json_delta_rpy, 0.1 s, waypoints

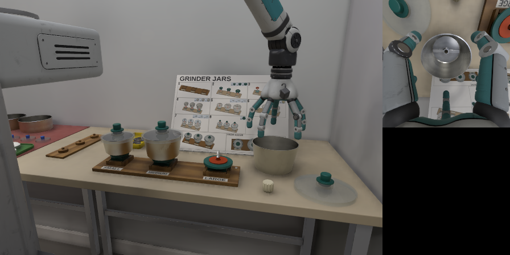R 531 -450 137, 0 0 -100, 79 61 0, 150, tips 0 -83 147, 79 -26 147, 49 67 147, -49 67 147, -79 -26 146. Base. Camera -237 -368 346, 93 23 -27, 24 -97 -1

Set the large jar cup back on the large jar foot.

{"arm": {"position": {"x": 0.6, "y": 0.2, "z": -3.9}, "rotation": {"roll": 0.4, "pitch": 0.1, "yaw": -0.5}, "thumb": {"thumb_x": 0.0, "thumb_y": 0.8, "thumb_z": 0.0}, "index": {"index_x": -0.8, "index_y": 0.3, "index_z": 0.0}, "middle": {"middle_x": -0.6, "middle_y": -0.4, "middle_z": 0.8}, "ring": {"ring_x": 0.5, "ring_y": -0.6, "ring_z": 0.0}, "little": {"little_x": -0.1, "little_y": -0.1, "little_z": -0.1}}, "base": {"forward": 0.1, "left": -0.1, "turn_left": 0.0}}
